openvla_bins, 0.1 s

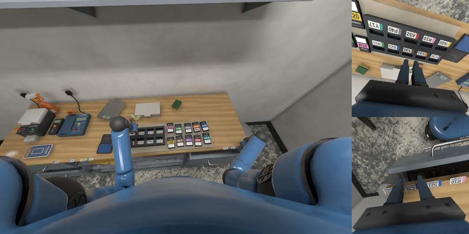R 491 237 867, 0 54 84, -100 6 -4, 38. L -270 92 755, -4 27 96, -99 12 -7, 13. Base. Camera 869, 0 -54 -84

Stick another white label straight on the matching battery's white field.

128 128 127 128 128 128 92 128 128 128 128 128 128 36 128 128 128
